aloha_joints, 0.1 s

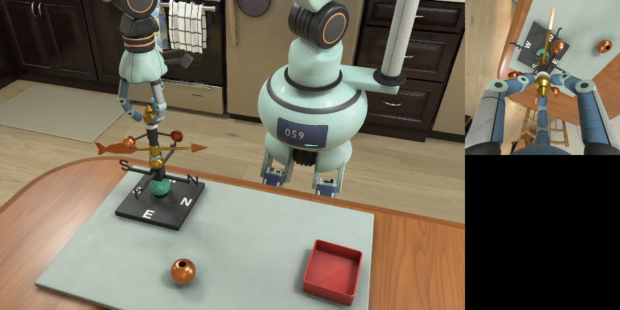R joints 36 20 98 6 55 -39, 396 -285 269, 0 0 -100, 100 1 0, 31, tips 0 -24 147, 20 12 146, -21 12 146. Torso joints 275. Base. Camera 1069 143 720, -76 -27 -59, -33 94 -1
[0.622, 0.354, 1.713, 0.099, 0.959, -0.687, 0.22, 0.000, -0.024, 0.147, 0.020, 0.012, 0.146, -0.021, 0.012, 0.146, 0.275, 0.000, 0.000, 0.000]

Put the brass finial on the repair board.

[0.622, 0.354, 1.713, 0.100, 0.959, -0.723, 0.16, 0.000, -0.019, 0.147, 0.017, 0.010, 0.146, -0.017, 0.010, 0.146, 0.275, 0.000, 0.000, 0.000]
